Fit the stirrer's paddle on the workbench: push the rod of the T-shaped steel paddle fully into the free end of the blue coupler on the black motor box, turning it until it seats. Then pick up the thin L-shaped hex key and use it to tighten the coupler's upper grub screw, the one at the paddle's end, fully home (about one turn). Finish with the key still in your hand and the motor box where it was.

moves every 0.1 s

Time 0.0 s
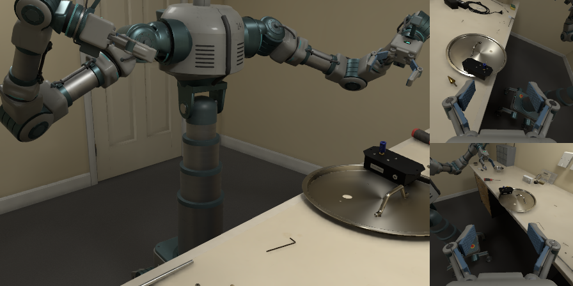C519 R470530467588542522527494404096e392571494 L614551530444554437418475552096e622566626

R500499501 L500499501
B501496501
B504487504
R498499500 L498498500 B508474509
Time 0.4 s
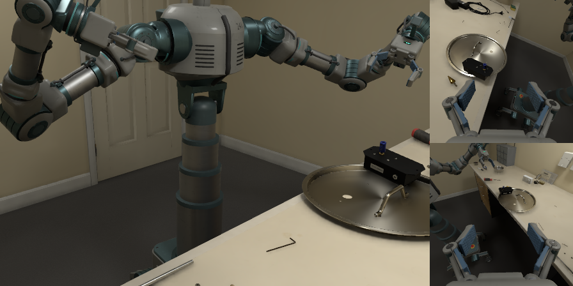C519 R470529466588542523528494404096e391571491 L614551529444553436418475552096e621566624

B512461513
B515450516
B517444519
B518441520
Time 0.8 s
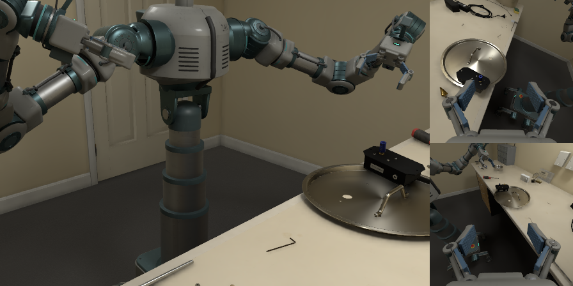C519 R461530445587541527532495406096e383572471 L601551516447554434415475547096e607566613

B519442520
B518445519
B516452517
B513461513
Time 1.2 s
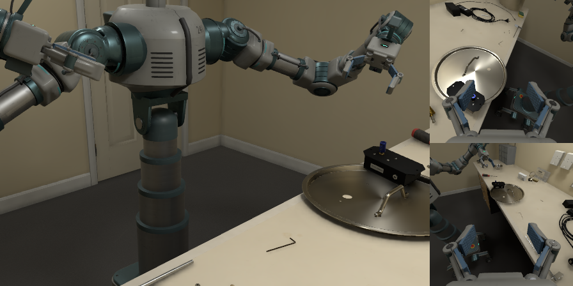C519 R453530423585541532538495407096e375571444 L590551501451554431413475542096e590566600

B509472510
B505484506
hold
hold
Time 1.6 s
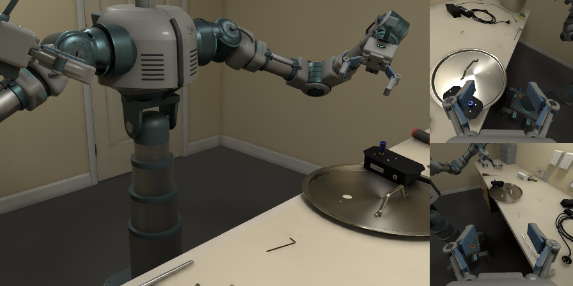C519 R453530418585541534539495408096e373570434 L588551498452554431412475541096e584566596

hold
hold
hold
hold
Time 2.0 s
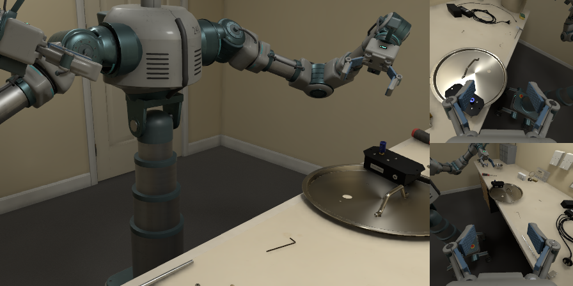C519 R454530419585542533539494408096e373571435 L589551499452553430412475541096e585566596

hold
hold
hold
hold
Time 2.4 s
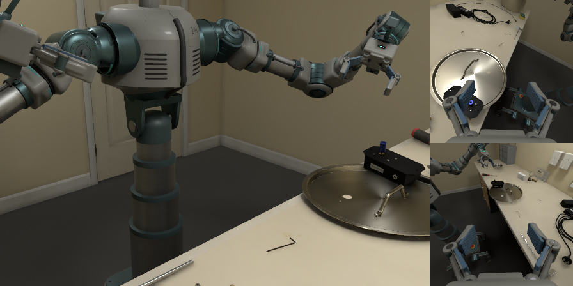C519 R453530418585541533539495408096e373571435 L588551499452554431412475541096e584566595

R504510496499498502460 B500500500
R509522489498496503460
R513533483498495505460
R515540479497494506460
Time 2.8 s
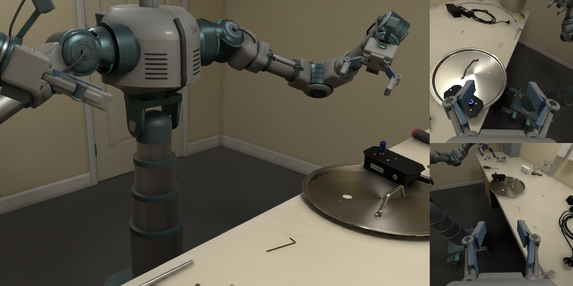C519 R457541412580547537545495411052e373571434 L588551499452554431412475541096e584566595

R516543478497494506463
R517544478497494506500 L499498501
R517544478496494507500
R517543478496494507500
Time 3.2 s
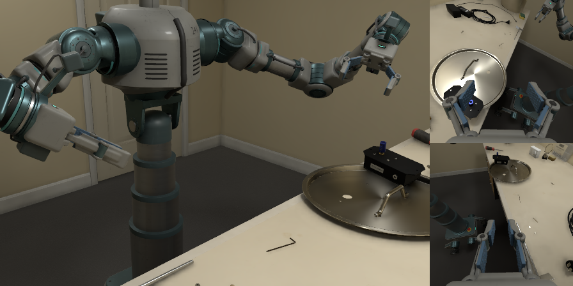C519 R464561402571556543554496416026e377569431 L588551499452554431412475541096e584566595

R517543477497494506500
R517543477497493506500
R517543478496493506500
R517541479496494506500
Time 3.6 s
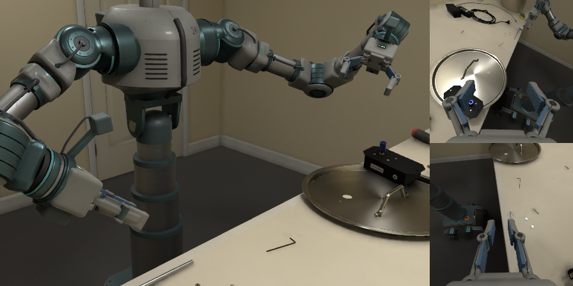C519 R471580391561563548563499422026e389571425 L588551498452554431412475541096e584566595

R514533483497495505500
R510523488498496504500
R505511494
hold
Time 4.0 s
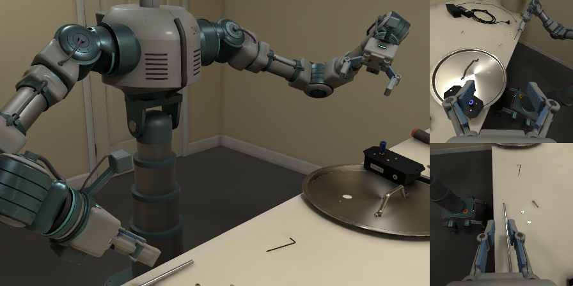C519 R475589386556566550566500425026e399573422 L588551499452554431412475541096e584566595

R499499501
hold
R500500501
R502506499500499500500
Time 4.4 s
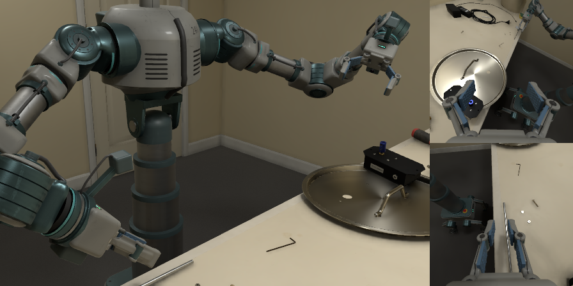C519 R475590386556567549566500425026e398573422 L588551499452554431412475541096e584566595

R504513498500498500500
R506517497499497500500
R506517497499497500500
R503513499
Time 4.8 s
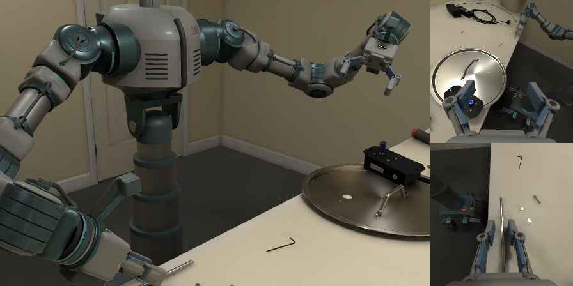C519 R478598384554567552569500428026e403574421 L588551499452554431412475541096e584566595

R501509501
R499508501
R499507501
R499508501
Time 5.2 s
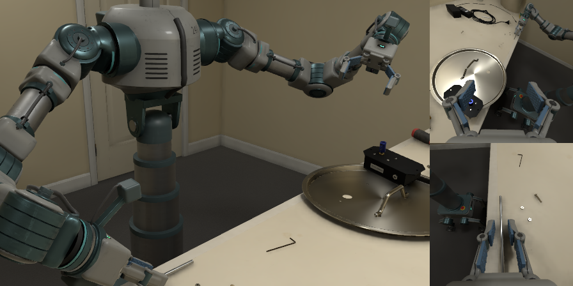C519 R478599384554567551569499428026e404575422 L588551499452553430412475541096e584566595

hold
hold
hold
R499505501
R499502501500500502490
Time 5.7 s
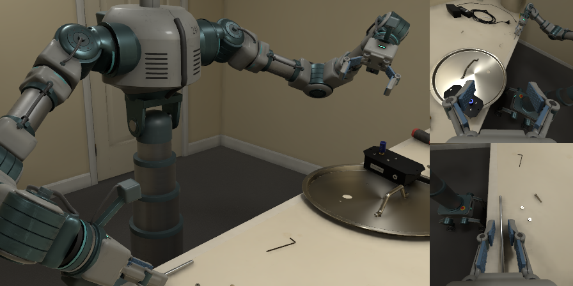C519 R478599384554567551569499428026e404575422 L589551499452553430412475541096e584566595

R499501501500500501490
R499501501500500501474
hold
hold
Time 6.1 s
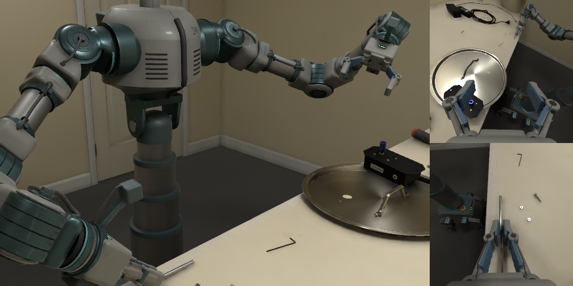C519 R478599384554567551569500428008e404575422 L589551499452553431412475541096e584566595

hold
hold
hold
R499494502 L508499510
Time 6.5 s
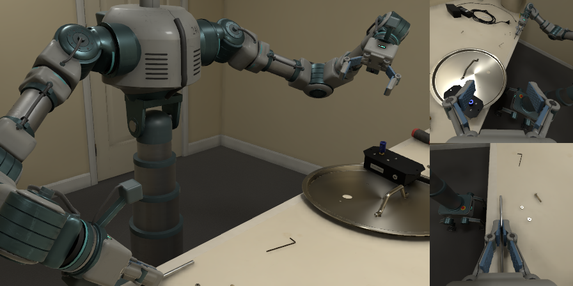C519 R478599384554567551569500428004e404575422 L589551499452554431412475541096e584566595

R499486502 L519499519
R502477504498499499500 L528498528
R507472508496497497500e498489495 L533498534
R519471519492493493500e499490495 L536499537
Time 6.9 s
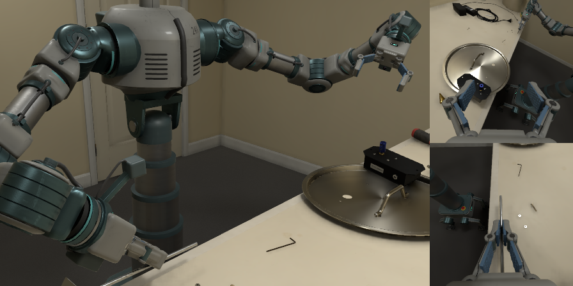C519 R480590387554568550572495430004e402572420 L602551511452553430413475541096e584563600

R531473529488489489500e504498498 L536500536
R537475535486487488500 L536499536
R538475536486486487500 L535499535
R538476536485486487500 L528499529e504486501
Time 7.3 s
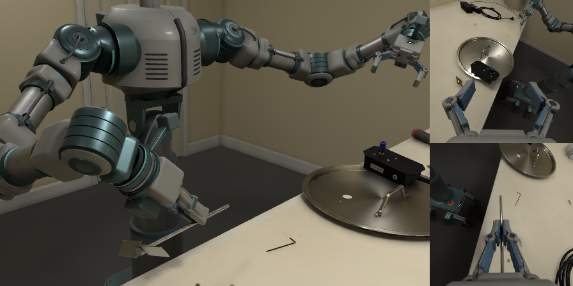C519 R494581399555569547580472446004e405572420 L616551524451553430413475542096e584559603

R539478536485486487500 L519499520e503486502
R539478536484486487500 L510498511
R538479536484486488500
R538481536484486488500
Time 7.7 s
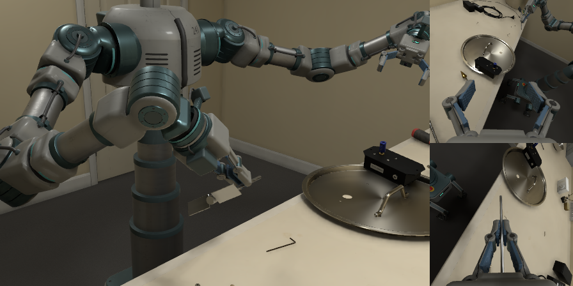C519 R514572416558570542581446477004e416574419 L622551530451553431413474542096e585555604

R538482536484485488500
R539483536483485488500
R539484536483486489500e540499504
R539485537483486489500e541498506
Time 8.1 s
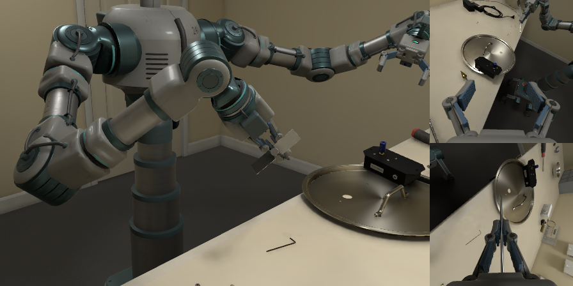C519 R532565432561571537573432510004e432573419 L622551529452554431413475542096e585555604

R539486537483485489500e541495507
R538487537482485489500e541493508
R539489537482485490500
R539490537482485490500
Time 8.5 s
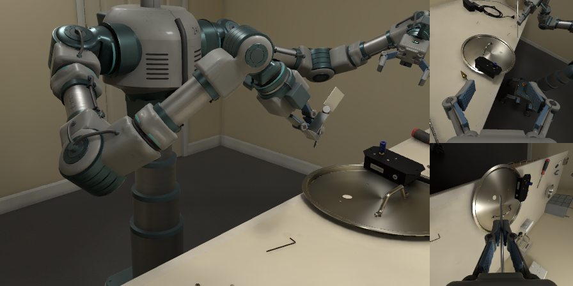C519 R550561447563571532557430544004e450570422 L622551529452554431413475542096e585555604

R539491537481485490500
R539493538481485491500
R539494538481485491500e540486519
R540496537481485491500e539486522
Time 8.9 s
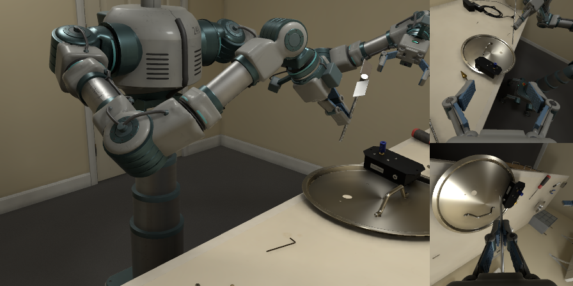C519 R568559464565571526535442574004e467563428 L622551529452554431413475542096e585555604

R540497537481484492500e538484524
R540498537481484492500e537483526
R539499537481485492500e535482528
R539501536480485493500e533481531
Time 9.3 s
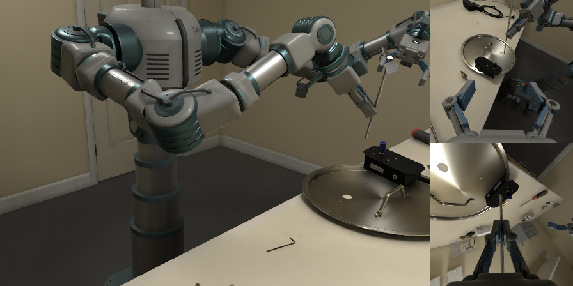C519 R587559480567572521509464593004e483556438 L622551529452554431413475542096e585555604

R538502535481486493500e532481534
R530502529485488494500
R521501520489491496500
R510500509494496498500
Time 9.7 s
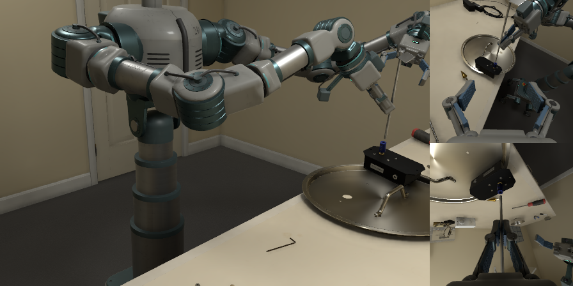C519 R600560491568572517492484598004e494549450 L622551530452554431413475542096e585555604

hold
R497499498500500499500 L497498500
hold
hold
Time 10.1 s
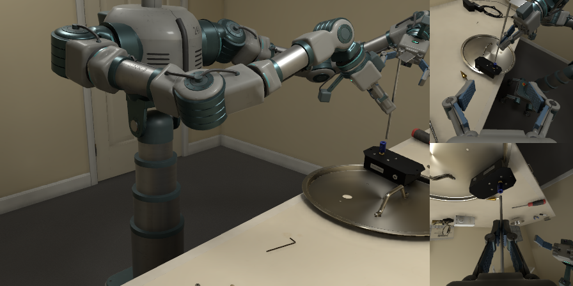C519 R600560491568571517492485598004e494548450 L622551529452554431413475542096e585555604

R499498500
hold
hold
L497497500
hold
